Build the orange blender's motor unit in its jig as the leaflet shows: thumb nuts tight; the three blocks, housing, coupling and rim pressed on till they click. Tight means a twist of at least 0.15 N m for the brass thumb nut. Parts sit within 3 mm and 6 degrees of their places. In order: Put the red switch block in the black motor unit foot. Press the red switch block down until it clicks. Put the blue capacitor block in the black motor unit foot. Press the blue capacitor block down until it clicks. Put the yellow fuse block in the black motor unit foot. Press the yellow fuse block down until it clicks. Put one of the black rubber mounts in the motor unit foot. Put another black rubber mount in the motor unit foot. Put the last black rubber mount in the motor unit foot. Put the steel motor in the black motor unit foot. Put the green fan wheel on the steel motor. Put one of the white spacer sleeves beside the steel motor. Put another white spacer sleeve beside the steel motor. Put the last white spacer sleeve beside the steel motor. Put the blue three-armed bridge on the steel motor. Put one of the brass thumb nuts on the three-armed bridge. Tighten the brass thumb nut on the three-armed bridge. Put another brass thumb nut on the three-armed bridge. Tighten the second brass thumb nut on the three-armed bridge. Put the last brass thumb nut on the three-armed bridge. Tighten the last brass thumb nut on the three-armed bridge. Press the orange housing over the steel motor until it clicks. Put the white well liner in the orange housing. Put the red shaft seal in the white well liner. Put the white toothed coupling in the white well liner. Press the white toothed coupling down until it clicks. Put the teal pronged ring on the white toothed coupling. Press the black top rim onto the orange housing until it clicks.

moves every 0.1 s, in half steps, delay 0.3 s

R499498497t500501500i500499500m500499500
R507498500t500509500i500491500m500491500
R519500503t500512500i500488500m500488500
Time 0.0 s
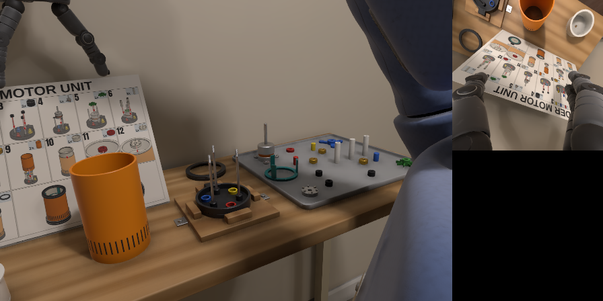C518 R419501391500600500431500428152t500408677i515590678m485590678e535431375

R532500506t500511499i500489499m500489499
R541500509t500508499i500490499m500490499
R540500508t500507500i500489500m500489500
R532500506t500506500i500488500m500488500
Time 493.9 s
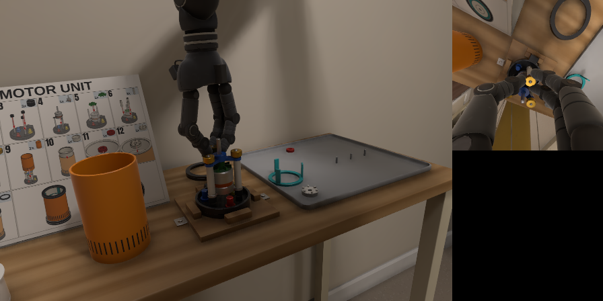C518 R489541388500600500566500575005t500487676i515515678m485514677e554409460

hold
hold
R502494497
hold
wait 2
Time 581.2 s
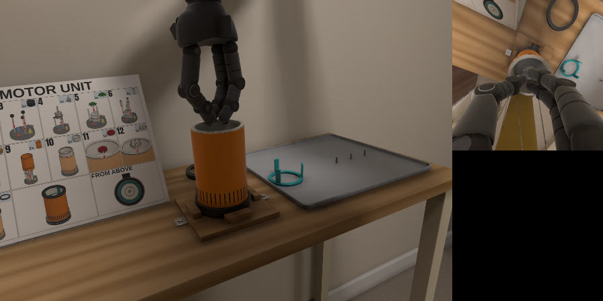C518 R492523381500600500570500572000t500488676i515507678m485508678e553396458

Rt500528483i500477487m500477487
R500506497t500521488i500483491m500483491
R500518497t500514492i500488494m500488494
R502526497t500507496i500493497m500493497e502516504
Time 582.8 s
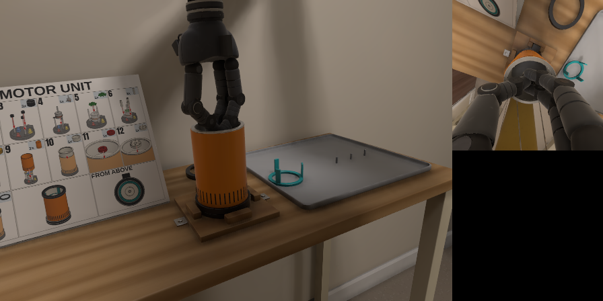C518 R492530381500600500570500572000t500495673i515502675m485502675e552400458

Rt500522487i500483491m500484493
Rt500517491i500487494m500489496
Rt500511494i500492496m500493498
Rt500505497i500496498m500498501
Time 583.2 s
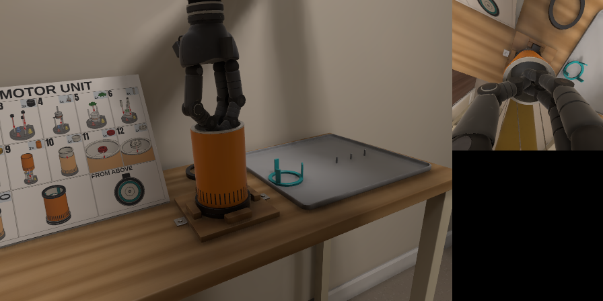C518 R492530381500600500570500572000t500495673i515501675m485500673e552401458

R501522496t500517490i500487493m500488496
R501518496t500524485i500481489m500483492
R501512496
R501504496t500524486m500482493
R501498496m500482492
R501496496t500524486i500478489m500481491
hold
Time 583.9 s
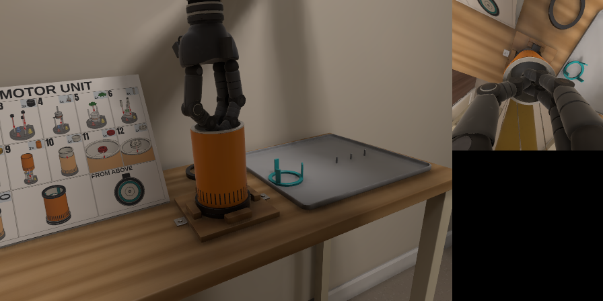C518 R492530381501600500570500572000t500495672i515502675m485501673e552401458

Rt500525486m500480490
hold
Rt500522486i500481489m500483491
R501496496t500516490i500485492m500487494
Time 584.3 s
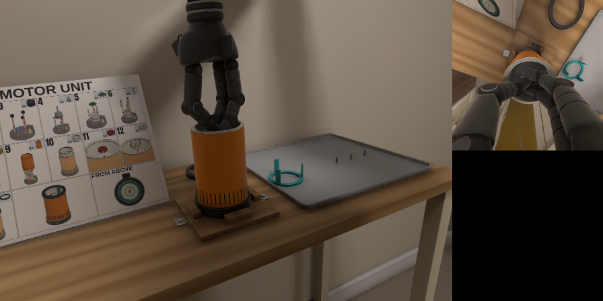C518 R492530381501600500570500572000t500495673i515502676m485501674e552401458

R501488496t500511493i500489494m500491496
R501482496t500505496i500494497m500496498
R501480496t500500499i500501499m500502500
R500484497t500494501i500506501m500506502
R500492497i500506502m500506503
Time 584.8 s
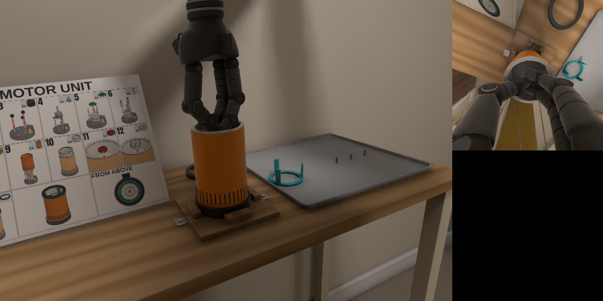C518 R492529381500600500570500572000t500495673i515502676m485501676e552400458

hold
Ri500501501m500503501
Rt500512495i500490495m500491495
Rt500524487i500480489m500481489
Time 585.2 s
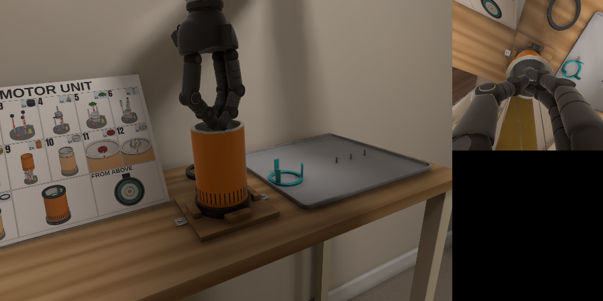C518 R492526381500600500570500572000t500490674i515506677m485505677e552398458

Rt500528484i500477487m500477487
Rt500519489i500484492m500484492
Rt500513493i500489495m500489495
R501488498t500507496i500493497m500494497
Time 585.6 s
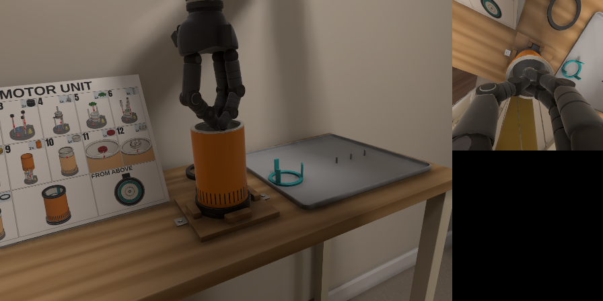C518 R492526381500600500570500572000t500494672i515503676m485504676e552398458

R503472500t500502499i500497499m500497499
R515464506500506500500t500500499i500499500m500500499
R531468515500516500500t500493501i500507501m500508501e547478517
R549480528500524500500t500486503i500515502m500515503e567488524
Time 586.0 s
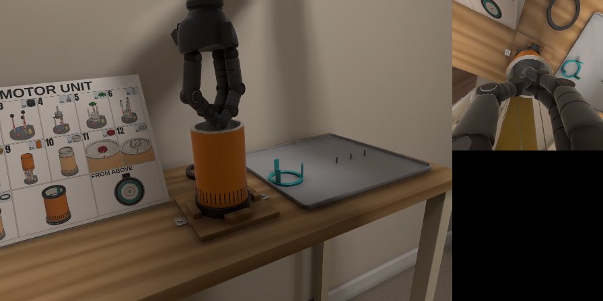C518 R493524381500600500570500572000t500495672i515503676m485504676e553397458

R562494540500530500500t500484503i500517502m500516503e585502532
R569504545500532500500t500490503i500511502e594510533
R570506543500534500500m500504501e597512530
R570506540500534500500t500500501e600514525
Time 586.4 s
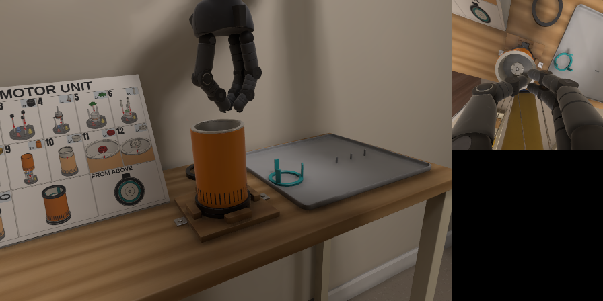C518 R501519386500600500579500561005t500485674i515512677m485513677e562393461

R568506542501534498500i500499500m500499500e598512521
R557524534501528498500t500502500e582526517
R540550524501518498500m500499499e551540512
R521574512501510498500m500499499e521554508
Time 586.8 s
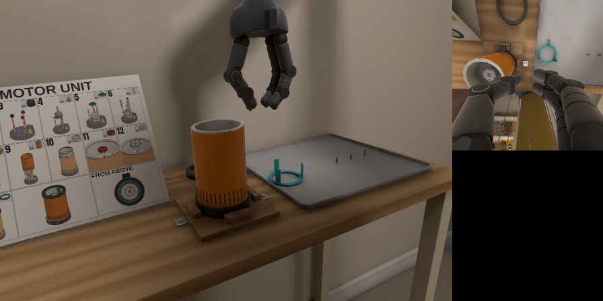C518 R516521397499600500592501539019t500478676i515520679m485520679e583394468

R506586502m500499500e504566505
R502588497i500499499m500499500
R502580497t500501500e498556503
R502564497
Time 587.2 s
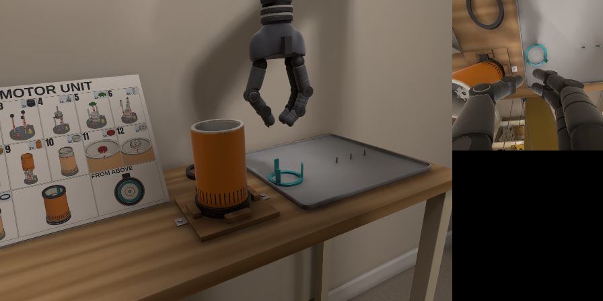C518 R524534402500600500596500527016t500480676i515519679m485519678e594402471

R501544496t500501501m500499500
R501524496
R500506497
hold
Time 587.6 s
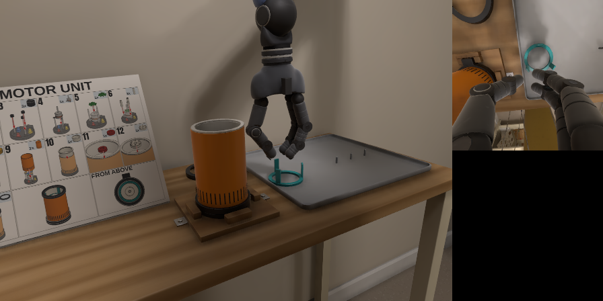C518 R524551402501600500596499527015t500481676i515518678m485518678e591415471

R500498497
hold
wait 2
R501516496500498500500
R501534496500496500500
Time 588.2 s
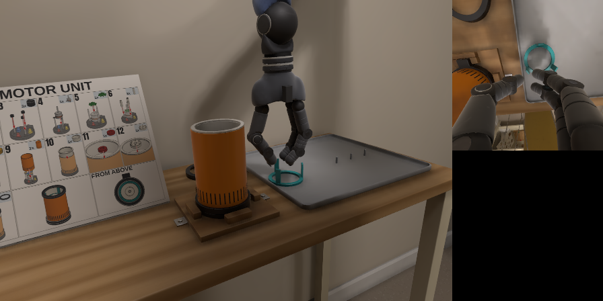C518 R524553402500600500596500527014t500481677i515518678m485517678e591418470

R500534497
R500524497
R501512496
hold
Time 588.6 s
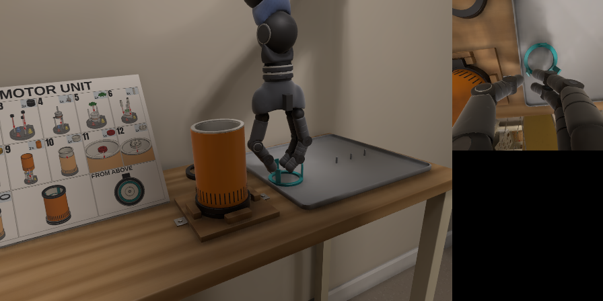C518 R524558402500600500596500529014t500481677i515518678m485517678e590421470

hold
Rt500505500i500497501m500495500
Rt500506500i500496501
Rt500506500i500495500m500494500
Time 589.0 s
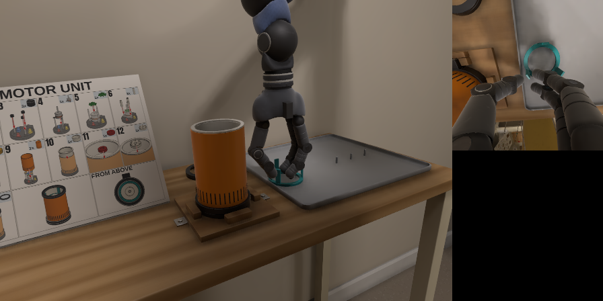C518 R524561402500600500596500529014t500481677i515518678m485517678e590424470

Rt500506500i500494500m500494500
Rt500505500i500494500m500494500
Ri500494500
Rt500503499i500498499m500498499
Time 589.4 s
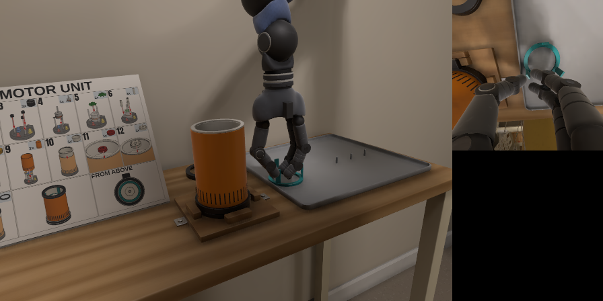C518 R524561402500600500596500529003t500487677i515514678m485512678e590424470

Rt500505497i500496498m500497498
Rt500508496i500494497m500495498
Rm500495498
hold
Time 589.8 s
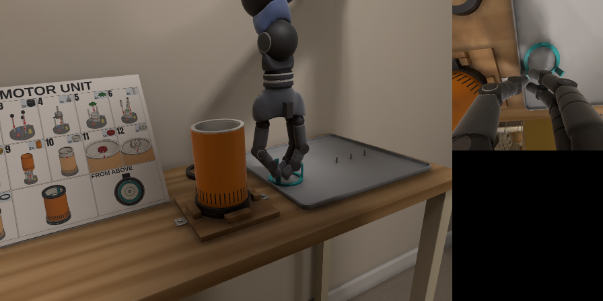C518 R524561402500600500596500529000t500491677i515510679m485507678e590424470

R500496497
R500486497
R500470497e508478503
R500452497e511464505
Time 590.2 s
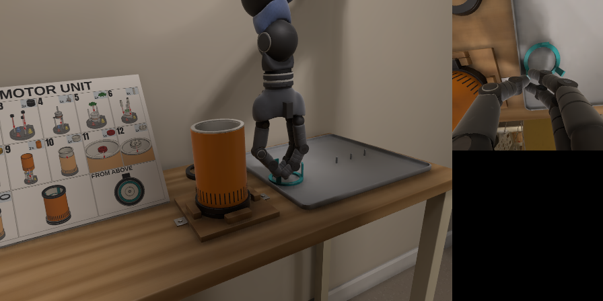C518 R524561402500600500596500529000t500493676i515510678m485505677e590424470

R500434497e513458502
R500416497e516446505
R501404496i500493497e520438502
R500400497e523434502
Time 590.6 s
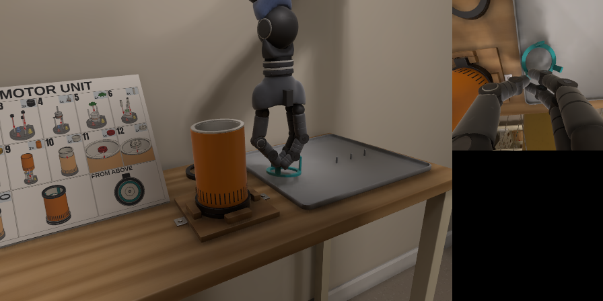C518 R524553402500600500596500529000t500493676i515510678m485505677e591419470

R495400496e520434500
R491402491e511436495
R483406483e488434489
R459434461504500495500
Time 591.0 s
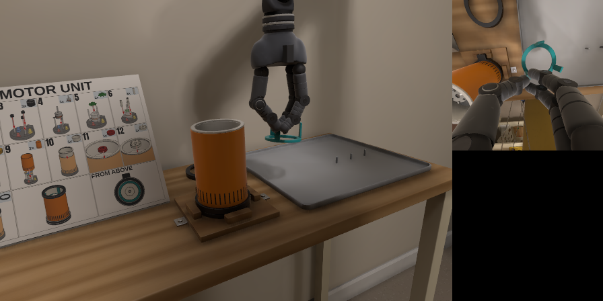C518 R524532402499600500596501529000t500493676i515509678m485505677e594405471

R433462442508500496500
R423480432509500494500
R423482429509500494500e362478455
R425484429508500496500e371480449
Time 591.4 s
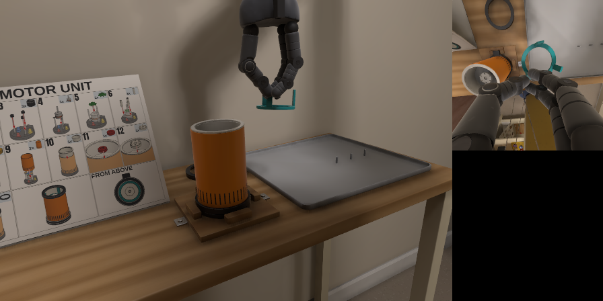C518 R518515396500600502596499529000t500493676i515509678m485505677e588391468

R429484431508500496500e379476442
R434486438507500497500e388450429
R441490445506500499500e405430424
R456498458506500499500e428440436
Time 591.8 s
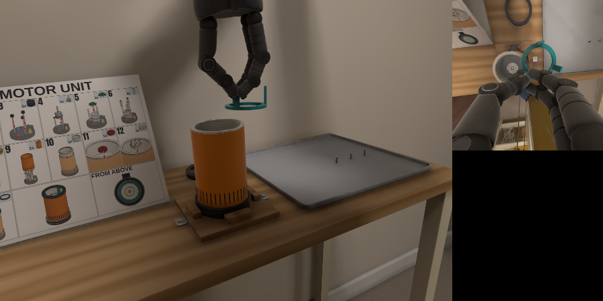C518 R501512382504600508596494528000t500493676i515509678m485505677e556386458

R474508474e458478462
R491508489e487498488
Re502504501
R500498500
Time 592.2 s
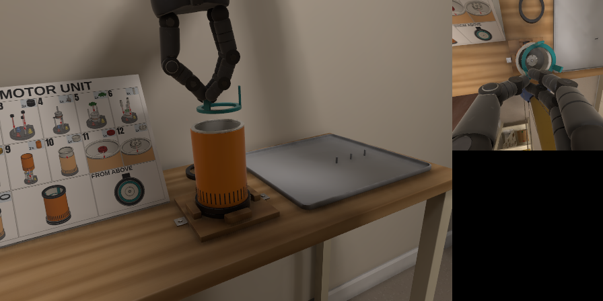C518 R490511371506599514596490528000t500493676i515509678m485505677e533373441

hold
hold
hold
hold
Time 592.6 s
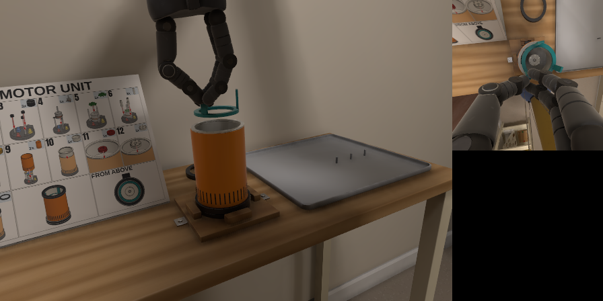C518 R489512371506599513596491528000t500493676i515509678m485505677e531373439

hold
hold
hold
R498506499503506500500
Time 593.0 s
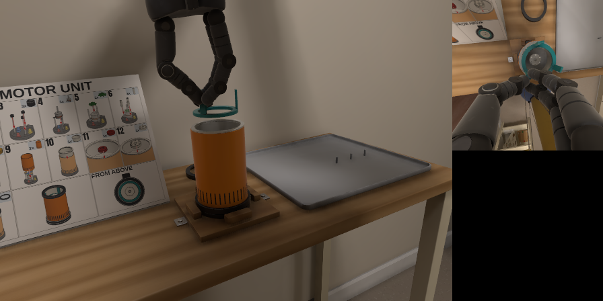C518 R489512371506599513596491528000t500493676i515509678m485505677e531373439

R496516499503512500500
R494518498500512500500
R496516499500510500500
R498514499
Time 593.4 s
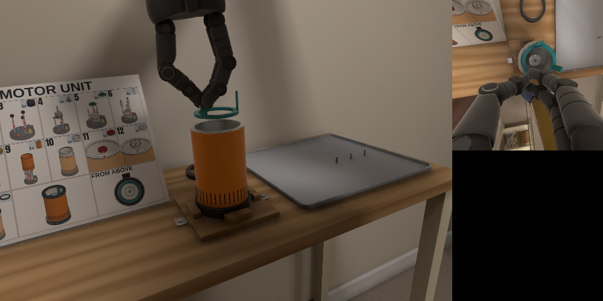C518 R489514371506599514596491525000t500493676i515509678m485505677e530373439

R500512497
R501514496
R501516496
R500518497
